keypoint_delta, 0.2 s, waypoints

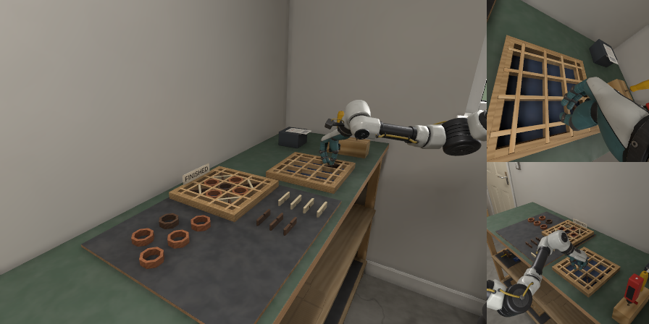R 319 404 1026, 1 100 -4, -42 4 91, 12, tips 15 33 125, 23 61 125, 6 61 126, -10 40 66, -21 39 59. Base. Camera 469, -1 36 93, 100 2 0

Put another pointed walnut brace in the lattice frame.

R446500407505500505497500500t500500500i500500500m498499500r500500500l500500500 B499500499
